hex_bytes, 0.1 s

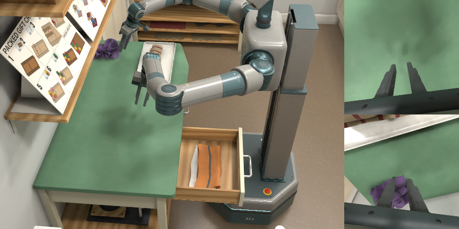R -303 1324 1948, -38 92 4, -46 -15 -88, 30. L -174 1334 1498, -26 97 2, -96 -26 9, 30. Base. Camera 2195, -1 69 73, 100 2 0

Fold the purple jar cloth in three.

81180582F81A8328D2C41800800800800800800C47800800800
